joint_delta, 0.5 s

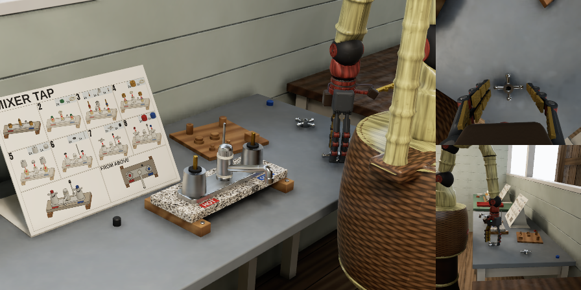R joints 18 13 49 107 0 11 -70, 398 -115 31, -1 0 -100, 79 -61 -1, 88. Torso joints 294. Base. Camera -808 1242 810, 72 -57 -40, -60 -80 4

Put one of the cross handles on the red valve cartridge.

R501512508492500487500500 B500500500
